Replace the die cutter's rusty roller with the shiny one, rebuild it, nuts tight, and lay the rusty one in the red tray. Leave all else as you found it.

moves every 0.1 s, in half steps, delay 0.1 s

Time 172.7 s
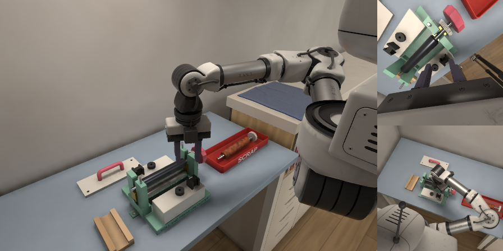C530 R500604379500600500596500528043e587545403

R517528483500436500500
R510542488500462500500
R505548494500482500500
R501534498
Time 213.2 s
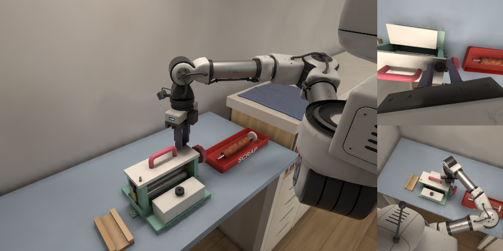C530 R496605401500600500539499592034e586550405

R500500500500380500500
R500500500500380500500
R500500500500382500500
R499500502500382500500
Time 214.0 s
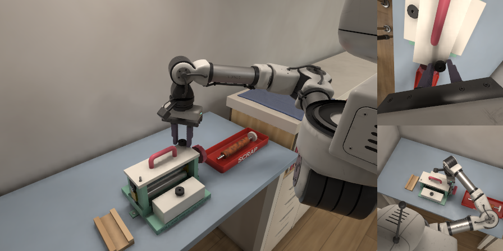C530 R496604401500600500403500523034e585560406

R500500500500382500500
R500500500501382498500
R500502500500390500467
R500500500500430500500
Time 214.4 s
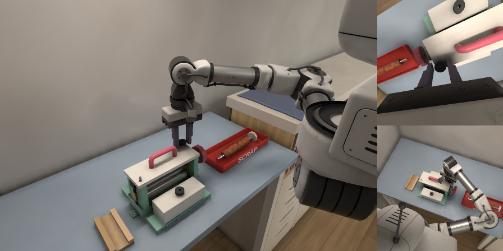C530 R496605401500600500420501440034e585560406

R500500500500474500500
hold
R500500500500508500500
R500500500500548500500
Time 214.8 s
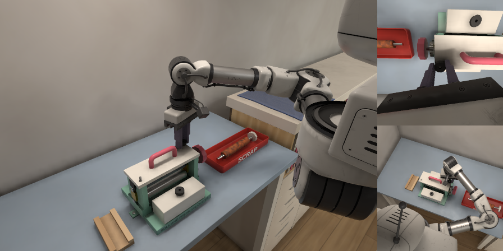C530 R496605401500600500443500418025e584561406

R500500500500592500500
R500500500500614500500
R500500500500618500500
R500500500500620500500
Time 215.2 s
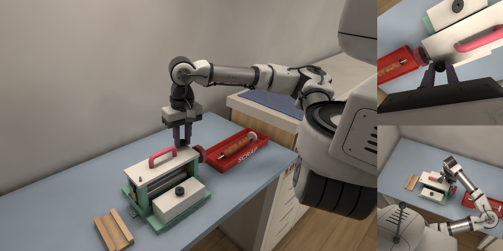C530 R496605401500600500408500461025e585558406

R500500500500620500500
R500500500500618500500
R500500500500618500500
R500500500498618499500
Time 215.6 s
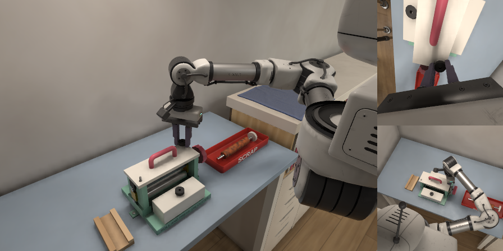C530 R496605401500600501411500545025e585553405

R500500500498620499500
R500500500500620500500
R501500498500618500500
R501500498500618500500
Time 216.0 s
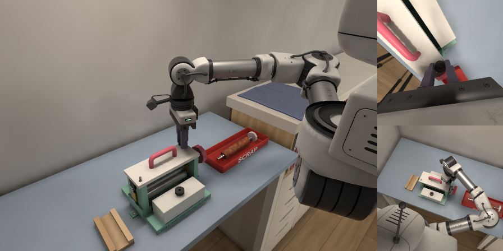C530 R496605401501600501477500597025e585547404

R501500498500618500500
R501500498500620500500
R501500498500620500500
R501500498499618502500e499472492
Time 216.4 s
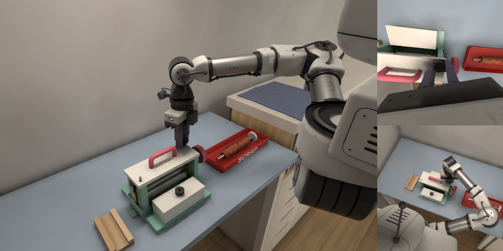C530 R495605401501600501560499580025e585540402

R501500498499618502500e501494498
R501500498497618500500e502504501
R501500498497618500500e500494497
R501500498500620500500e502506501
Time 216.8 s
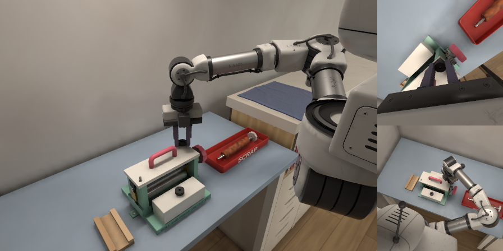C530 R495605401501600501600499506025e585537401

R501500498500620500500e502504501
R501500498500618500500
R501500498500610500510
R500500500500570500509
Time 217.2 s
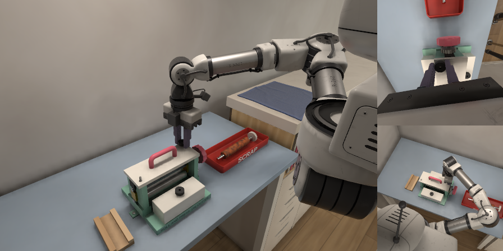C530 R496605401500600501568500427025e585535401

R500500500499528502500
hold
R500500500500500500500
hold
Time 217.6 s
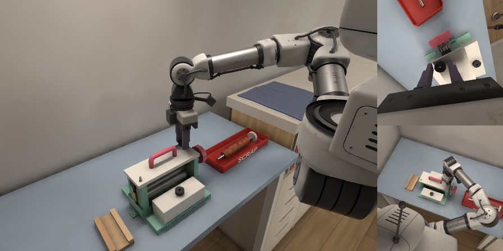C530 R496605401500600500542500409035e585532400

hold
hold
R500500500500450500500
R500500500500402500500e506536512
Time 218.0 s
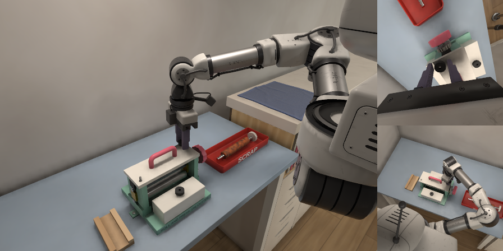C530 R496605401500600500545500411034e585532400

R500500500500384500500
R500500500500382500500
R500500500500380500500
R500500500502380501500
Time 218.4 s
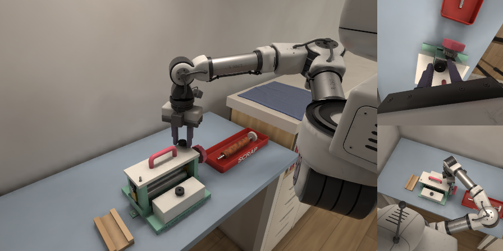C530 R496605401500600500597500476034e585539402

R500500500502382501500e501536508
R500500500500382500500
R500500500500382500500
R500500500500382500500
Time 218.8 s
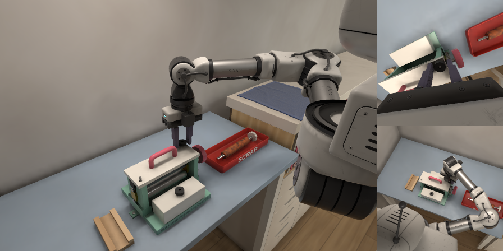C530 R496605401501600500581500559034e586547404

R498500499500380500500
R500500500502380501500
R500500500502382501500e499528504
R500500500500382500500
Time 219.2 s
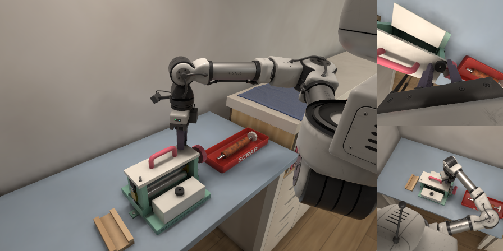C530 R496605401500600500507500600034e585552405

R500500500500382500500
R500500500500382500500
R500500500500382500500
R500500500500380500500
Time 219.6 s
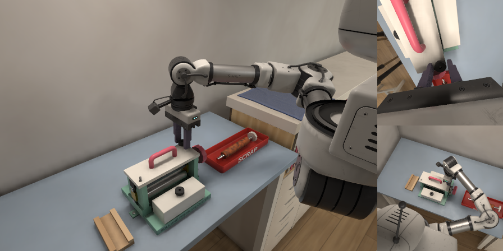C530 R496605401501600500428500570034e585557406

R500500500502380501500
R500500500502382501500
R500500500501382498500e500492500
R500500500501382498500
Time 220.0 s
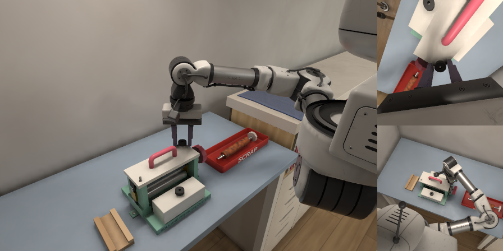C530 R496605401500600501401500490034e585560406

R500500500500382500500
R500502500500388500466
R500500500500428500500
hold
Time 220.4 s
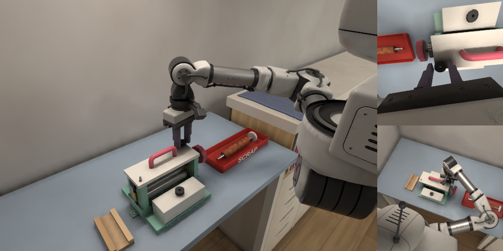C530 R496605401500600501439501421034e584561406

R500500500
hold
hold
R500500500500508500500
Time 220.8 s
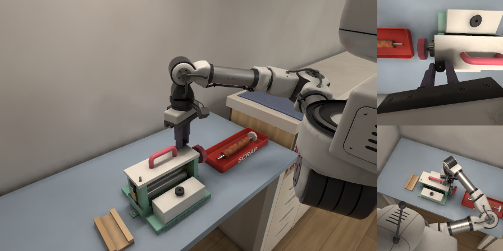C530 R496605401500600501443501418024e584561406

R500500500500548500500
R500500500500592500500
R500500500500614500500
R500500500500618500500
